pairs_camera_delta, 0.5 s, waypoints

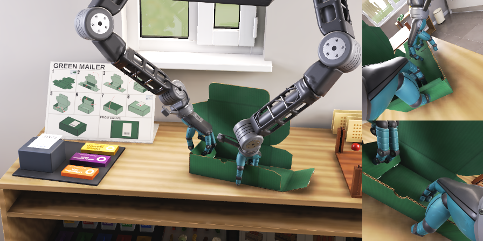R 201 182 1782, -13 91 39, 38 -32 87, 62, tips 15 7 125, 23 80 125, 6 87 123, -10 40 65. L 61 106 1855, -3 92 40, -96 -14 25, 22, tips 17 -29 124, 23 -64 124, 7 -68 125, -10 -42 58. Base. Camera 867, 1 -92 -38

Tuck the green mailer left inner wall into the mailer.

R: position x=+0 y=+11 z=+1 rotation rx=-2.1 ry=-0.6 rz=+0.7 grip=-1 thumb thumb_x=+0 thumb_y=+0 thumb_z=+0 index index_x=+0 index_y=+3 index_z=+0 middle middle_x=+0 middle_y=-4 middle_z=+2 ring ring_x=+0 ring_y=+0 ring_z=+0 | L: position x=-6 y=+8 z=+6 rotation rx=+1.7 ry=-0.9 rz=+6.3 grip=-14 thumb thumb_x=+0 thumb_y=-20 thumb_z=-6 index index_x=+0 index_y=+6 index_z=-1 middle middle_x=-1 middle_y=+10 middle_z=-3 ring ring_x=+0 ring_y=+0 ring_z=-1 | base forward=+0 left=+0 turn_left=+0.0
